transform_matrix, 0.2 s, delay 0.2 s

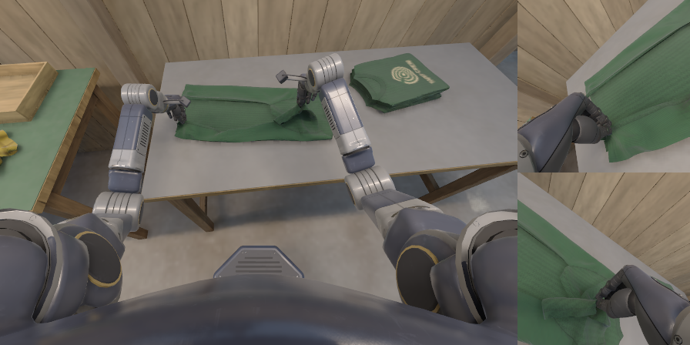R 658 -151 124, 5 0 -100, 100 -5 5, 0, tips 14 40 125, 21 50 126, 2 49 126, -13 47 122, -28 49 109. L 632 297 59, 1 0 -100, -100 3 -1, 0, tips 15 -40 125, 21 -51 126, 4 -48 125, -12 -47 121, -28 -49 110. Base. Head 0 62. Camera 99 1 628, 47 0 -88, 0 -100 0
right matrix: 0.048 0.997 0.053 0.658 0.999 -0.048 -0.003 -0.151 -0.001 0.053 -0.999 0.124; gripper: 0.000; thumb: 0.014 0.040 0.125; index: 0.021 0.050 0.126; middle: 0.002 0.049 0.126; ring: -0.013 0.047 0.122; little: -0.028 0.049 0.109
left matrix: -0.032 -0.999 0.009 0.632 -0.999 0.032 0.002 0.297 -0.003 -0.009 -1.000 0.059; gripper: 0.000; thumb: 0.015 -0.040 0.125; index: 0.021 -0.051 0.126; middle: 0.004 -0.048 0.125; ring: -0.012 -0.047 0.121; little: -0.028 -0.049 0.110
base: 0.000 0.000 0.000
head: 0.001 1.082

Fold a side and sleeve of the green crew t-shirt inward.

right matrix: 0.063 0.996 0.062 0.691 0.998 -0.062 -0.005 -0.153 -0.001 0.062 -0.998 0.096; thumb: 0.021 0.079 0.103; index: 0.019 0.027 0.115; middle: 0.005 0.037 0.120; ring: -0.012 0.048 0.122
left matrix: -0.034 -0.999 0.010 0.645 -0.999 0.034 0.001 0.297 -0.002 -0.010 -1.000 0.048; thumb: 0.020 -0.081 0.103; index: 0.019 -0.027 0.114; middle: 0.005 -0.040 0.120
head: 0.001 1.081
